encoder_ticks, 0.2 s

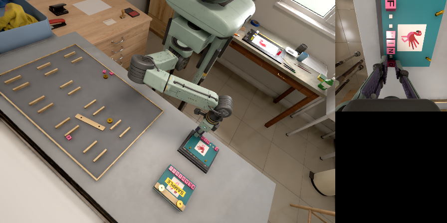R joints 6 109 -82 115 110 -89 23, 473 347 847, -1 0 -100, 100 -4 -1, 18. Torso joints 548. Base. Camera 990 278 1554, -58 -14 -80, -56 79 26
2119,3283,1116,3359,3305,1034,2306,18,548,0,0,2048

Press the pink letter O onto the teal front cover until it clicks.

2117,3270,1099,3365,3288,1044,2309,0,548,0,0,2048
